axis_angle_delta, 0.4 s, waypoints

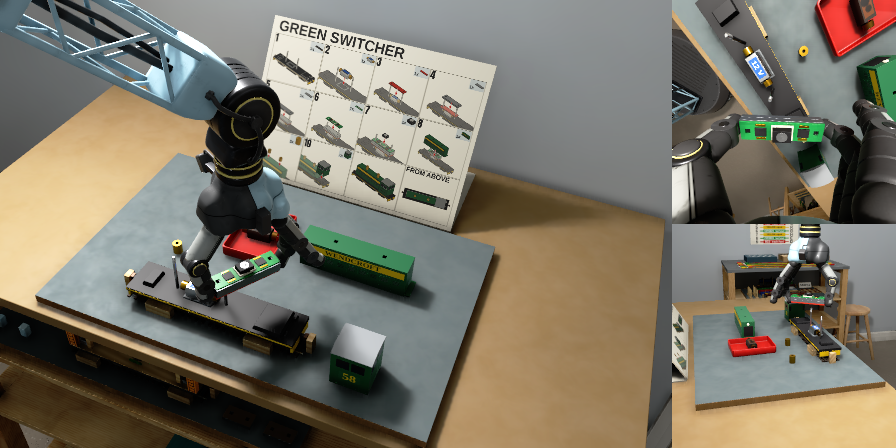R 466 -541 135, 0 -1 -100, 55 -83 1, 96, tips 0 -64 176, 30 96 176, 0 55 178, -30 102 174. Camera -246 -617 857, 75 -5 -66, -2 -100 5

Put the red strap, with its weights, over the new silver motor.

position: 1.8 4.1 2.3; rotation: 0.01 0.00 -1.00 40.7; gripper: 8.1; thumb: 0.0 1.4 0.0; index: 0.0 -0.1 0.0; middle: 0.0 -2.2 -0.2; ring: 0.0 0.5 -0.4
